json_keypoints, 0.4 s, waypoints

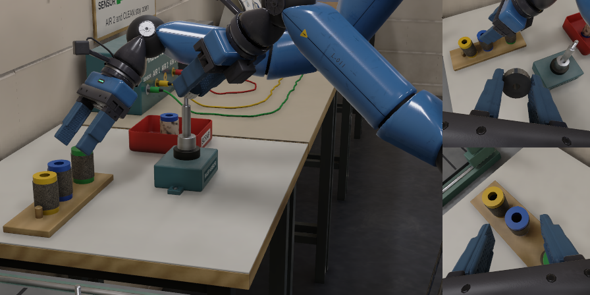R 721 -102 108, 51 48 -72, 69 -72 0, 62. L 517 -55 217, 64 -40 -65, -63 -76 -16, 34. Camera 410 1070 490, 5 -95 -32, -100 -5 0
{"right": {"points": [660.1, -160.0, 193.4, 692.5, -72.5, 107.6, 749.0, -131.8, 107.6]}, "left": {"points": [439.5, -7.0, 295.3, 499.6, -76.0, 213.0, 534.1, -34.9, 221.7]}}

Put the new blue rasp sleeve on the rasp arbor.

{"right": {"points": [684.2, -137.9, 141.2, 716.6, -50.4, 55.4, 773.2, -109.7, 55.4]}, "left": {"points": [439.1, -7.0, 295.6, 502.7, -72.0, 214.3, 530.3, -39.0, 221.3]}}
